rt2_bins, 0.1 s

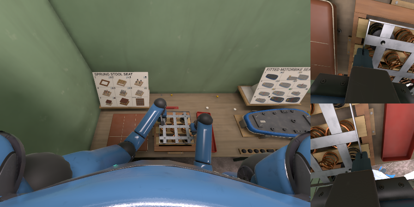R 359 -275 139, 0 0 -100, 0 -100 0, 3. L 459 -28 139, -1 0 -100, 0 -100 0, 3. Base. Head 0 58. Camera 100 0 947, 53 0 -85, 0 -100 0

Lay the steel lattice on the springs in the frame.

0 128 128 128 128 128 128 254 128 128 127 128 128 128 254 128 128 128 128 128
